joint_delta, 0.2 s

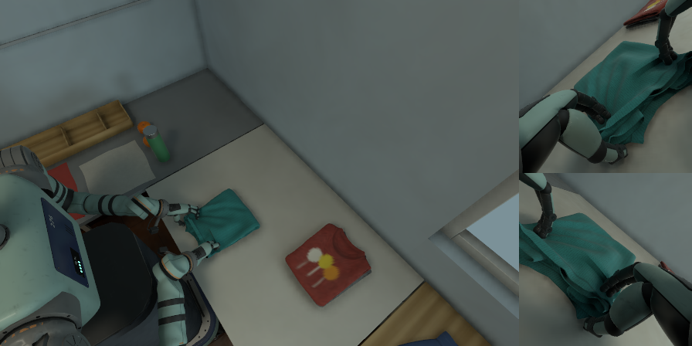R joints 15 27 -60 116 9 -84 96, 336 -34 17, 10 18 -98, 99 7 12, 43, tips 13 12 105, 18 67 106, 4 69 105. L joints -6 23 -36 122 11 -70 63, 334 112 16, 10 -18 -98, -99 5 -11, 43, tips 13 -12 105, 18 -67 105, 4 -68 105. Torso joints 294. Base. Camera 347 -417 980, 28 49 -83, 84 -54 -3

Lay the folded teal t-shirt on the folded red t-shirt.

R501499501496505501499491t500505500i500494500m500495500 L502500500494505501499491t500495500i500505500m500505500
